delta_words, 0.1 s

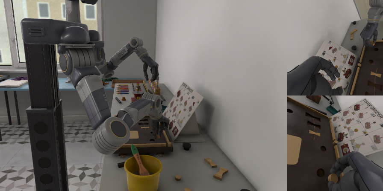R 76 471 989, 1 100 1, 45 -1 89, 16, tips 15 31 123, 24 61 125, 5 63 125, -10 43 56, -22 42 51. L 44 244 1282, 1 100 0, -82 1 57, 21, tips 15 -29 124, 24 -65 126, 7 -65 126, -10 -40 66, -21 -39 60. Base. Camera 555, 1 26 96, 100 -2 0

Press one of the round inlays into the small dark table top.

R left 20 down 11 away 22 tipaway 0 close 15t501520493i498489496m501488495r500500500l500500500 L right 0 close 1t500500500i499501500m500500500r500500500l500500500 B500500500
